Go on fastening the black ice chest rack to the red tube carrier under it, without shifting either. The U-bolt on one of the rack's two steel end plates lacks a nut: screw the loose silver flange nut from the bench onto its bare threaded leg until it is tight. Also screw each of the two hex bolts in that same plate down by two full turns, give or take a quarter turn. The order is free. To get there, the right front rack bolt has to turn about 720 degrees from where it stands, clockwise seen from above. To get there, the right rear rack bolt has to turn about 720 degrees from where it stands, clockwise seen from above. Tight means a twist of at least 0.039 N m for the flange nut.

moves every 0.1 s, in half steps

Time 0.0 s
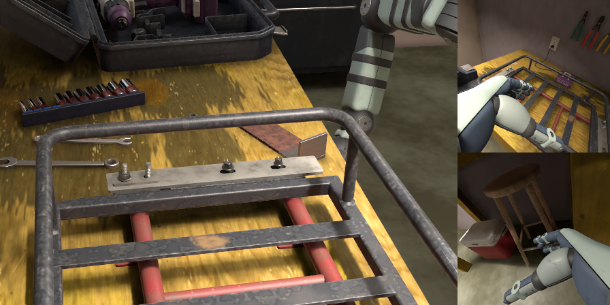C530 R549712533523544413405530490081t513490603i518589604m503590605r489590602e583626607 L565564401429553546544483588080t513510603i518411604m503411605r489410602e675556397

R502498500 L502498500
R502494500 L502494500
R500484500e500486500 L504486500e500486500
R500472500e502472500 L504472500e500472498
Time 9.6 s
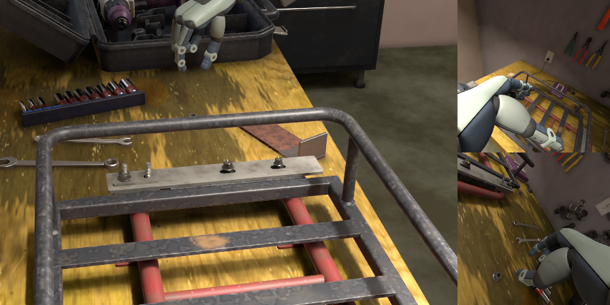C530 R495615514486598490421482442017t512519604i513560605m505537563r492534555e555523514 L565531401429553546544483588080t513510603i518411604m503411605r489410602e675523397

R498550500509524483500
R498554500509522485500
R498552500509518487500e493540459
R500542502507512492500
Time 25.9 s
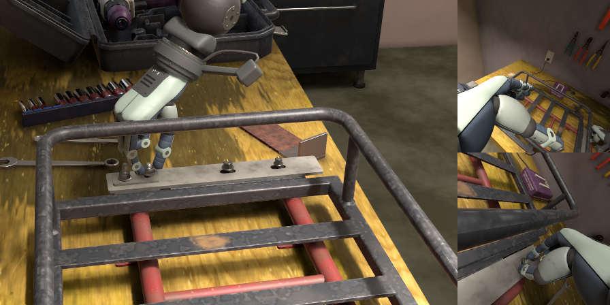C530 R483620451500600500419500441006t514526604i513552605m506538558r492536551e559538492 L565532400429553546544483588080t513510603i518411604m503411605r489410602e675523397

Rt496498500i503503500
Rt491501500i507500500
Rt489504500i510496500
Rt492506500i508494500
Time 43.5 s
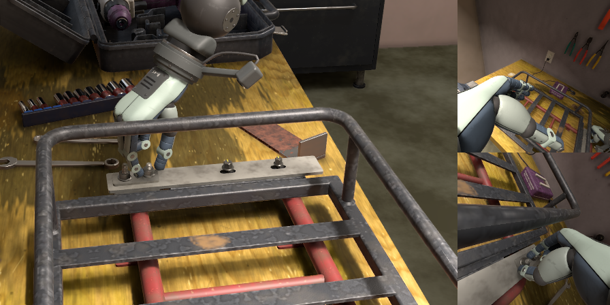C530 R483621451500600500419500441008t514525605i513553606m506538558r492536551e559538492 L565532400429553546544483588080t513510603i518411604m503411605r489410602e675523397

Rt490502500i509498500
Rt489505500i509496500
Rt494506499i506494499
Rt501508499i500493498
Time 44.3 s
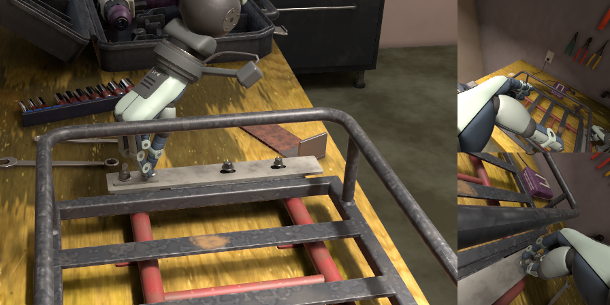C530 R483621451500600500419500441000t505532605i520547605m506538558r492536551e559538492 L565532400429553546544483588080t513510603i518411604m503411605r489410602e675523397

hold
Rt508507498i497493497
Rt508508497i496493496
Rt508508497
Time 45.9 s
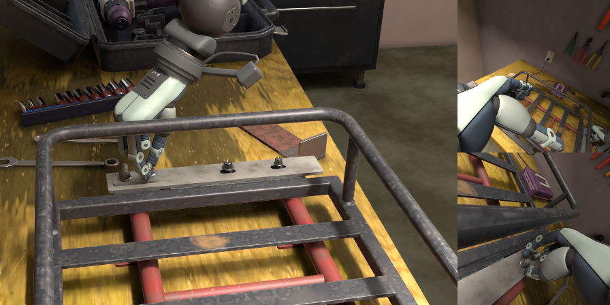C530 R483621451500600500419500441000t503531604i523548605m506538558r492536551e559538492 L565532400429553546544483588080t513510603i518411604m503411605r489410602e675523397

Rt508510498i495490497
Rt509506499i496493498
Ri497494498
Rt508505499i497494498
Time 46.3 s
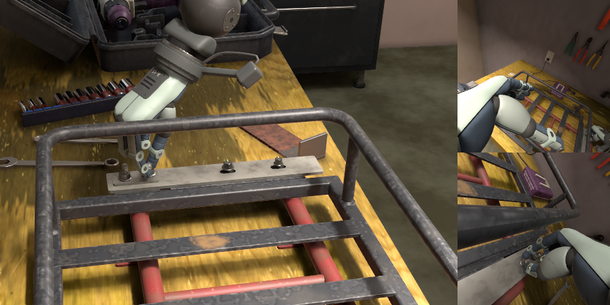C530 R483621451499600500419500441000t506532605i520547605m506538558r492536551e559538492 L565532400429553546544483588080t513510603i518411604m503411605r489410602e675523397

Rt508506498i497493497
Rt508507498i496493497
Rt508508497
Rt508509497i497492497
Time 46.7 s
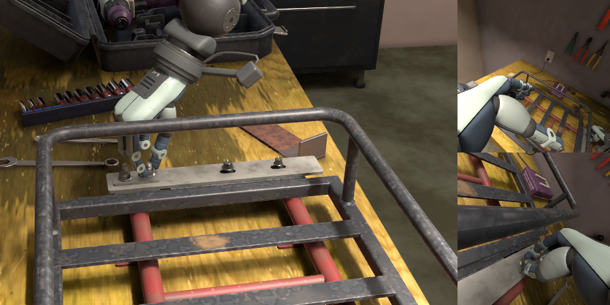C530 R483621451500600500419500441002t509529605i516549606m506538558r492536551e559538492 L565532400429553546544483588080t513510603i518411604m503411605r489410602e675523397

hold
Rt506510497
Rt503500499i499500499
Rt502497499i498503499
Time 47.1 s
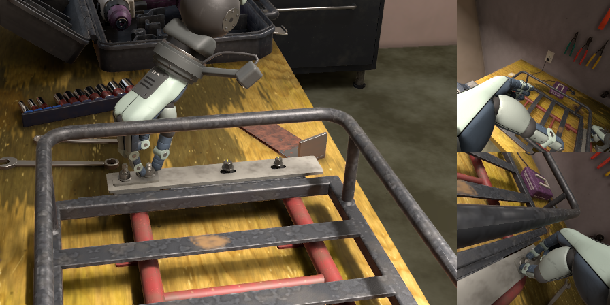C530 R483621451499600500419500441003t513528605i514550606m506538558r492536551e559538492 L565532400429553546544483588080t513510603i518411604m503411605r489410602e675523397

Rt502496499i499504499
R502500502t498497500i501503500
Rt493499500i506501500
Rt489503500i509497500
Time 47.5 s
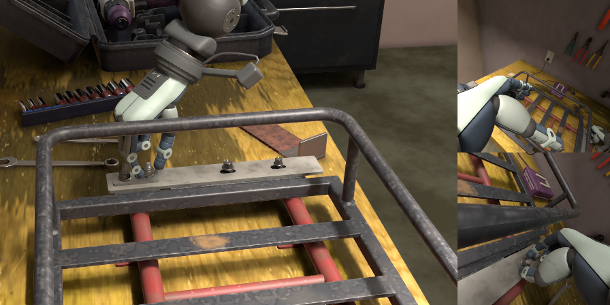C530 R483621451500600500419500441009t509525604i517554605m506538558r492536551e559538492 L565531400429553546544483588080t513510603i518411604m503411605r489410602e675523397

Rt490505500i509495500
Rt495506500i504494500
Rt502508500i499493499
Rt507510499i495490498
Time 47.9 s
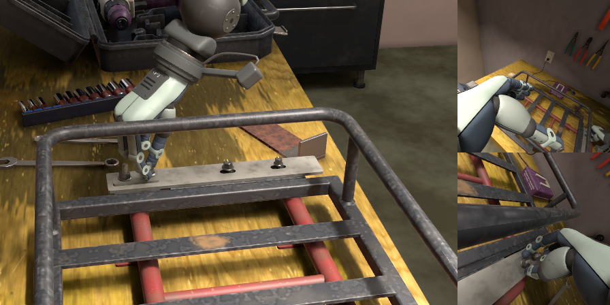C530 R483621451500600500419500441000t504532604i522546605m506538558r492536551e559539491 L565532400429553546544483588080t513510603i518411604m503411605r489410602e675523397

Rt508510498i495491497
Rt508506499i497494498
hold
Rt509506498i498494497
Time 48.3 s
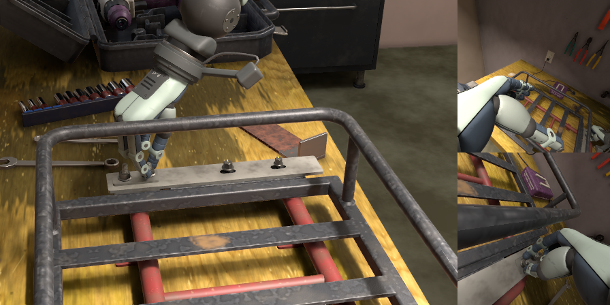C530 R483621451500600500419500441000t506531605i520547605m506538558r492536551e559538491 L565532400429553546544483588080t513510603i518411604m503411605r489410602e675523397

Ri497493497
Rt508507497i496493497
Rt508508497
Rt508510497i498492497
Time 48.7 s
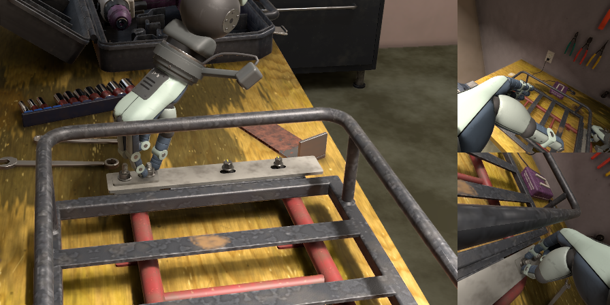C530 R483621451500600500419500441002t510529605i515549605m506538558r492536551e559539492 L565532400429553546544483588080t513510603i518411604m503411605r489410602e675523397

Ri499491497
hold
Rt502498500i498502500
Rt501496500i499505500
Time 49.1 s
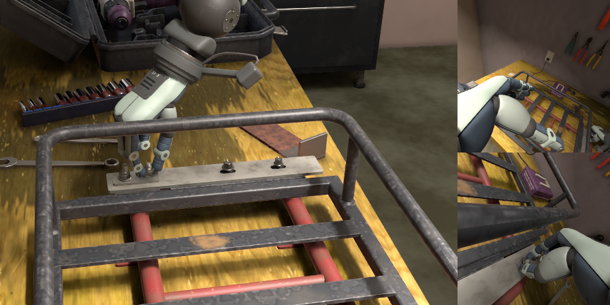C530 R483621451499600500419500441004t513528605i513550606m506538558r492536551e559538492 L565532400429553546544483588080t513510603i518411604m503411605r489410602e675523397

Rt500496499i500504499
Rt495498499i504502499
Rt491501500i508499500
Rt489504500i510496500
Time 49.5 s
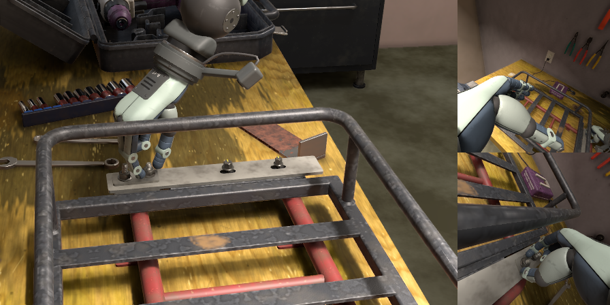C530 R483621451500600500419500441008t507525604i519553605m506538558r492536551e559538491 L565531400429553546544483588080t513510603i518411604m503411605r489410602e675523397

Rt493506500i507495500
Rt499507499i501493499
Rt505509499i496491498
Rt508510498i495490497
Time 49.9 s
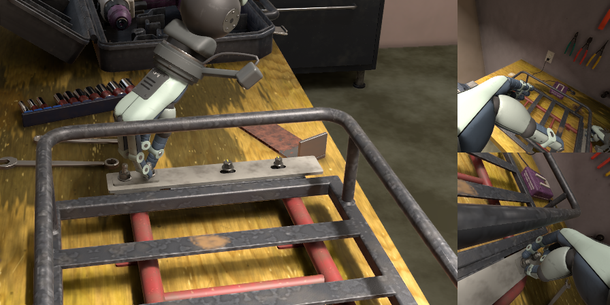C530 R483621451500600500419500441000t504532604i521546605m506538558r492536551e559539491 L565532400429553546544483588080t513510603i518411604m503411605r489410602e675523397

Rt508506500i496494499
Rt508506499i497494498
Rt508506499
Rt508507498i497493497
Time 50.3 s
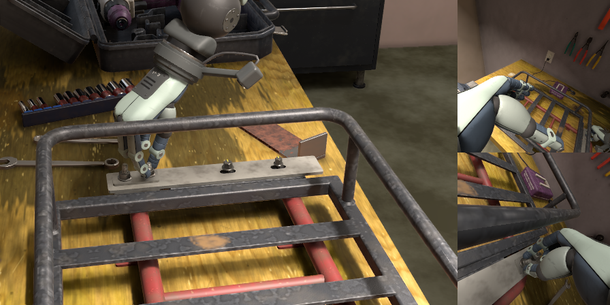C530 R483621451499600500419500441000t506531605i519547606m506538558r492536551e559538492 L565532400429553546544483588080t513510603i518411604m503411605r489410602e675523397

hold
Rt508508497i497492497
Rt508509496i497492496
hold
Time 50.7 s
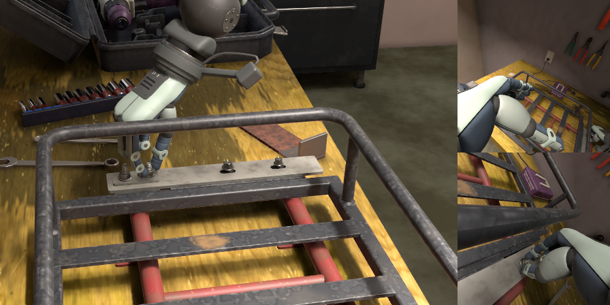C530 R483621451500600500419500441003t511529605i514549605m506538558r492536551e559538492 L565532400429553546544483588080t513510603i518411604m503411605r489410602e675523397

hold
Rt502500500i500501500
Rt501497500i499504500
Rt501496500i500504500
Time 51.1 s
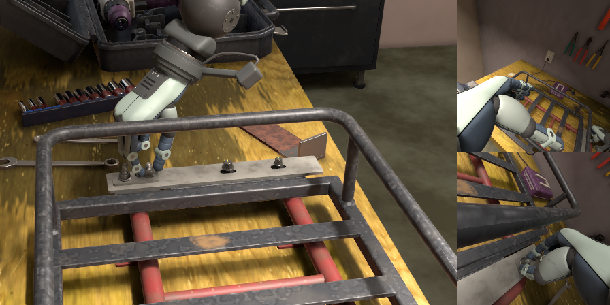C530 R483621451500600500419500441006t513526605i513552605m506538558r492536551e559538492 L565531400429553546544483588080t513510603i518411604m503411605r489410602e675523397

Rt497497500i502503500
Rt493500500i507500500
Rt490503500i510497500
Rt491505500i509495500
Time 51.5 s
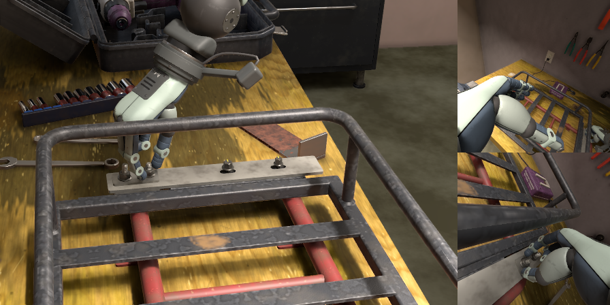C530 R483621451500600500419500441006t505526605i521552605m506538558r492536551e559539491 L565532400429553546544483588080t513510603i518411604m503411605r489410602e675523397

Rt496507500i503494500
Rt503509499i498492498
Rt508510498i495490497
Rt509506499
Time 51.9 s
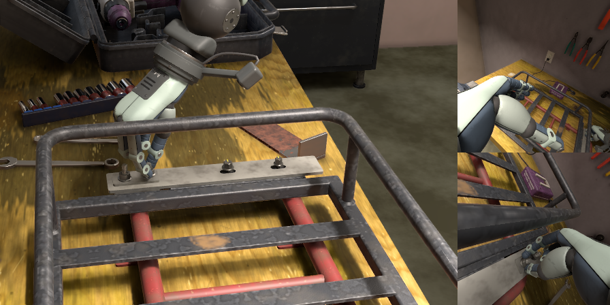C530 R483621451500600500419500441000t505533604i521546605m506538558r492536551e559539491 L565532400429553546544483588080t513510603i518411604m503411605r489410602e675523397

Ri496494498
hold
Rt507506498
Rt508507497i497493497
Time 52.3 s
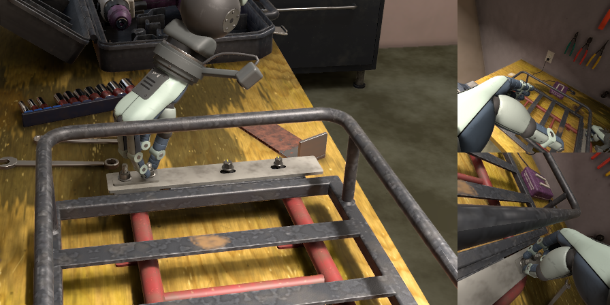C530 R483621451500600500419500441000t507530605i519548605m506538558r492536551e559539491 L565532400429553546544483588080t513510603i518411604m503411605r489410602e675523397

Rt508508497i497492497
Rt508509497i497492497
Ri497491497
Rt506510497
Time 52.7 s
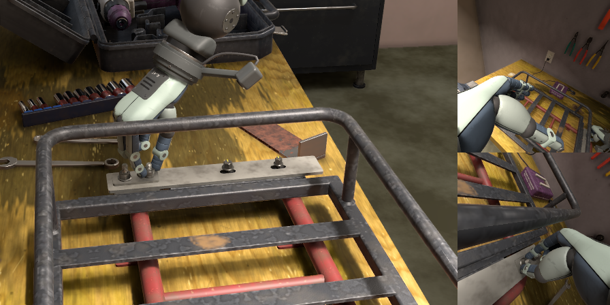C530 R483621451499600500419500441003t512529605i514550606m506538558r492536551e559538492 L565532400429553546544483588080t513510603i518411604m503411605r489410602e675523397

Rt502500500i498500500
Rt501498499i499503499
Rt501496499i500504499
Rt499497499i501503499
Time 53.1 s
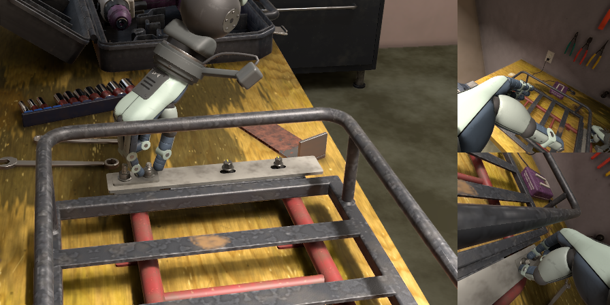C530 R483621451500600500419500441007t514526604i513553605m506538558r492536551e559538492 L565531400429553546544483588080t513510603i518411604m503411605r489410602e675523397

Rt495498500i505501500
Rt490502500i509498500
Rt489505500i509496500
Rt494506500i506494500
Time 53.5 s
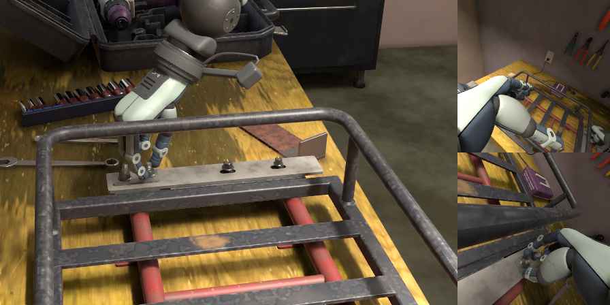C530 R483621451500600500419500441006t504526604i521552605m506538558r492536551e559539492 L565531400429553546544483588080t513510603i518411604m503411605r489410602e675523397

Rt501508499i500493499
Rt507510499i496490498
Rt508510498i495490497
Rt508506499i496494498
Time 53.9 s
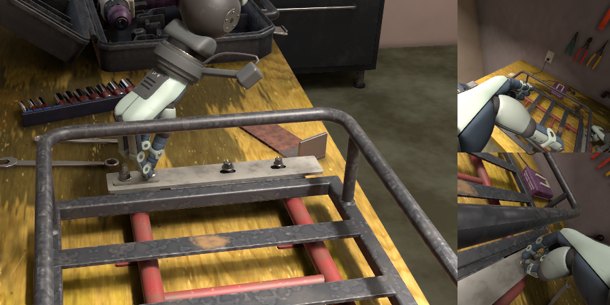C530 R483621451500600500419500441000t505533604i521546605m506538558r492536551e559539492 L565532400429553546544483588080t513510603i518411604m503411605r489410602e675523397

hold
Rt508506499
Rt508507498i497493497
Rt508507498i496493497
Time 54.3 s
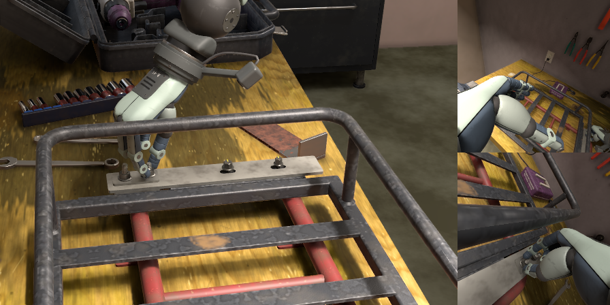C530 R483621451500600500419500441000t507530605i518548605m506538558r492536551e559538492 L565532400429553546544483588080t513510603i518411604m503411605r489410602e675523397

Rt508508497
Rt508509497i497492497
hold
hold
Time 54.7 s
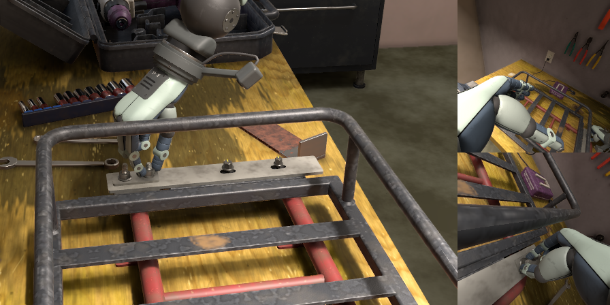C530 R483621451499600500419500441003t513528605i513550605m506538558r492536551e559538492 L565532400429553546544483588080t513510603i518411604m503411605r489410602e675523397

Rt502499500i500501500
Rt501496500i499504500
R502500502t500496499i500504499
Rt496498499i503502499
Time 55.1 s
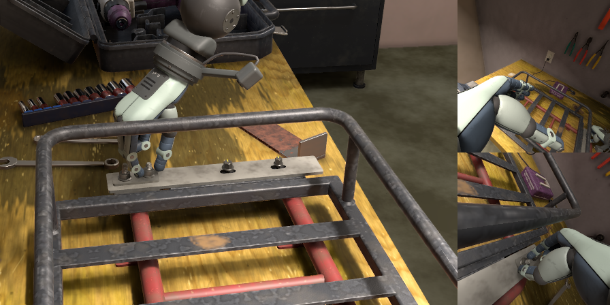C530 R483621451500600500419500441008t513525605i513553605m506538558r492536551e559539492 L565532400429553546544483588080t513510603i518411604m503411605r489410602e675523397

Rt492501500i508500500
Rt489504500i510497500
Rt492506500i508495500
Rt498507499i502494499
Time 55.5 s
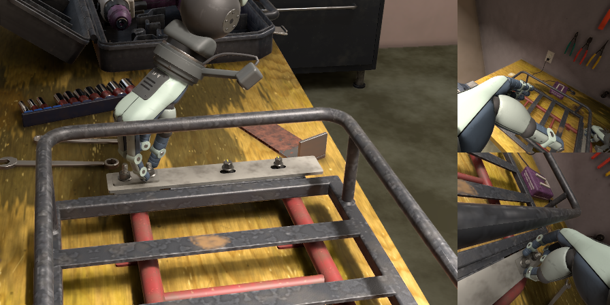C530 R483621451500600500419500441002t502529605i524550605m506538558r492536551e559539491 L565532400429553546544483588080t513510603i518411604m503411605r489410602e675523397

Rt504509499i497491498
Rt508510499i495490498
Rt509506500i496493499
Rt508505499
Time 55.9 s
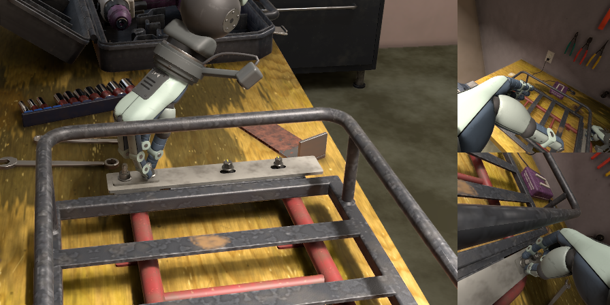C530 R483621451499600500419500441000t506532605i521547606m506538558r492536551e559539491 L565531400429553546544483588080t513510603i518411604m503411605r489410602e675523397

Rt508506498i497494497
Ri497493497
Rt508507497i496493496
Rt508508497
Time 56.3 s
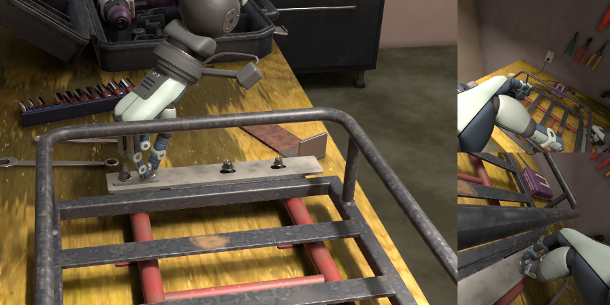C530 R483621451500600500419500441000t507530605i518548605m506538558r492536551e559539492 L565532400429553546544483588080t513510603i518411604m503411605r489410602e675523397

Rt508509497i497492497
Rt507510497i498491497
hold
Rt502500500i499500500
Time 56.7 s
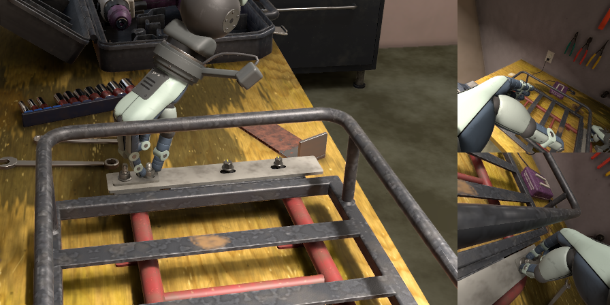C530 R483621451499600500419500441003t513529605i513550606m506538558r492536551e559539492 L565532400429553546544483588080t513510603i518411604m503411605r489410602e675523397

Rt501497500i499503500
Rt501496499i499504499
Rt499497499i502503499
Rt494499500i506501500
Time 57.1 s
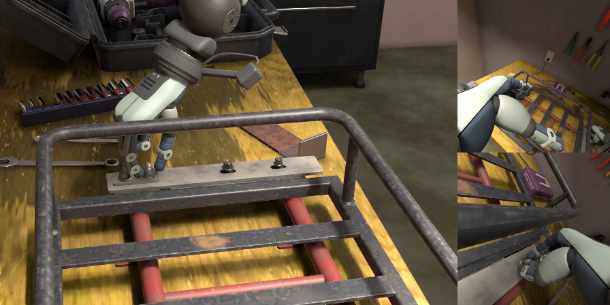C530 R483621451500600500419500441008t513525604i514554605m506538558r492536551e559539491 L565532400429553546544483588080t513510603i518411604m503411605r489410602e675523397

Rt489503500i509498500
Rt489505500i509495500
Rt495506500i505494500
Rt502508499i499492499
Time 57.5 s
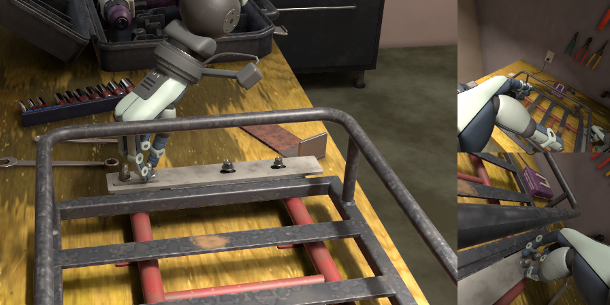C530 R483621451500600500419500441001t502530605i524549605m506538558r492536551e559539491 L565532400429553546544483588080t513510603i518411604m503411605r489410602e675523397

Rt507510499i495490498
Rt508510498i495490497
Rt508505499i496494498
hold
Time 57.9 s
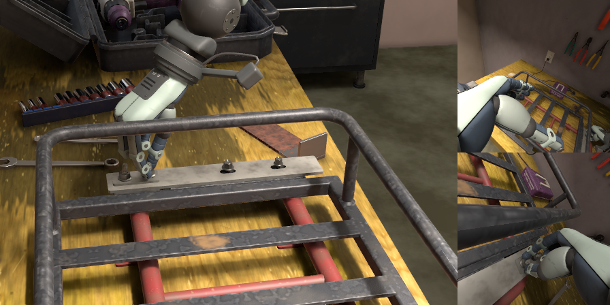C530 R483621451500600500419500441000t505532604i520546605m506538558r492536551e559539491 L565532400429553546544483588080t513510603i518411604m503411605r489410602e675523397

Rt509506498i497494497
hold
Rt508508497i497493496
Rt508509497
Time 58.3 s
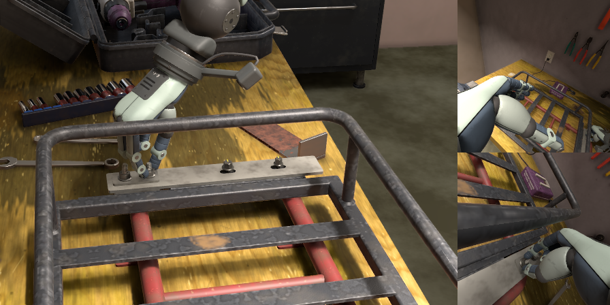C530 R483621451500600500419500441001t509529605i517549605m506538558r492536551e559539492 L565532400429553546544483588080t513510603i518411604m503411605r489410602e675523397

Ri498491497
Rt507510497i499491497
hold
Rt502498500i498502500
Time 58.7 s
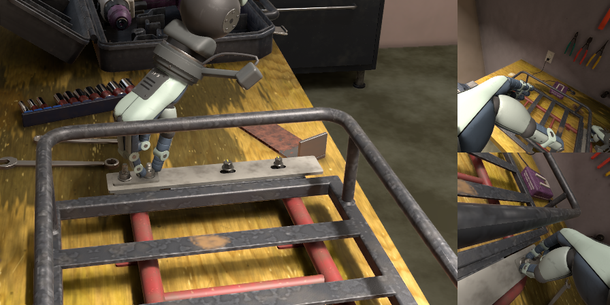C530 R483621451499600500419500441003t513529605i514550605m506538558r492536551e559539492 L565532400429553546544483588080t513510603i518411604m503411605r489410602e675523397

Rt501495500i498504500
R502500502t500496500i500504500
Rt495498500i504502500
Rt491502500i509499500
